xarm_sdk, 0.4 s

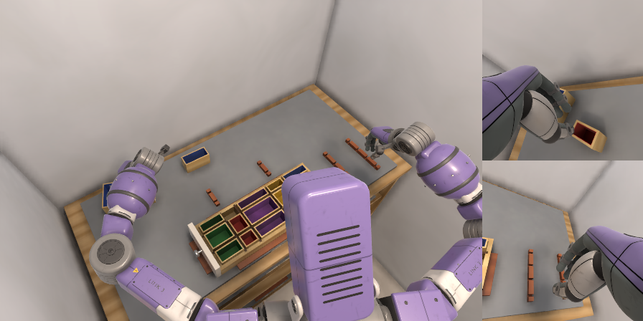R 572 -299 265, 0 0 -100, 100 0 0, 16, tips 14 34 124, 21 67 125, 4 62 125, -10 40 66. L 598 481 152, 0 -1 -100, -48 -87 1, 17, tips 15 -31 124, 24 -63 125, 7 -63 125, -10 -40 66. Base. Camera -25 179 1104, 58 -5 -81, -8 -100 0
right.set_servo_cartesian([571.5, -299.3, 264.6, 179.9, 0.1, 90.2])
right.set_gripper_position(141)
right.move_thumb(13.6, 33.5, 124.4)
right.move_index(20.9, 66.9, 125.3)
right.move_middle(4.1, 62.2, 125.5)
right.move_ring(-10.1, 40.1, 66.3)
left.set_servo_cartesian([598.0, 481.1, 152.3, 179.6, -0.3, -29.0])
left.set_gripper_position(149)
left.move_thumb(15.0, -31.1, 124.3)
left.move_index(23.8, -62.9, 125.3)
left.move_middle(6.7, -63.0, 125.3)
left.move_ring(-10.0, -40.2, 66.1)
base.move(0.0, 0.0, 0.0)

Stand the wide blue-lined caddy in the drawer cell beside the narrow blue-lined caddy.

right.set_servo_cartesian([571.6, -299.2, 264.7, 179.9, 0.1, 90.2])
right.set_gripper_position(140)
right.move_thumb(14.0, 34.0, 124.3)
right.move_index(20.9, 66.8, 125.3)
right.move_middle(4.1, 62.2, 124.7)
left.set_servo_cartesian([604.6, 564.8, 130.5, 180.1, 0.2, -2.6])
left.set_gripper_position(148)
left.move_thumb(15.0, -30.8, 124.6)
left.move_index(23.3, -62.6, 124.9)
left.move_middle(6.7, -63.1, 125.4)
left.move_ring(-10.0, -40.2, 66.5)
base.move(0.1, 0.0, 0.0)
